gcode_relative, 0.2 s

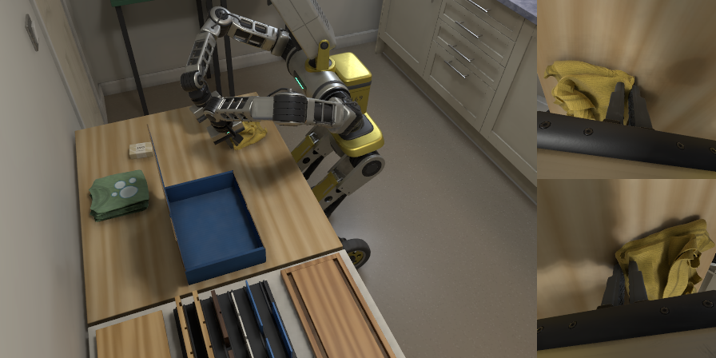R 399 -37 22, -33 9 -94, -93 -19 31, 8. L 377 65 22, -25 -25 -94, 96 6 -27, 8. Base. Camera 613 1231 1052, -21 -67 -71, -95 32 -2

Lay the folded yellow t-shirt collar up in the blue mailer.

T1 G91 G1 X-0.8 Y0.3 Z3.1 A0.2 B-0.5 C-0.1 S7.3
T2 G91 G1 X-0.8 Y0.0 Z2.4 A0.0 B-0.6 C-0.4 S7.3
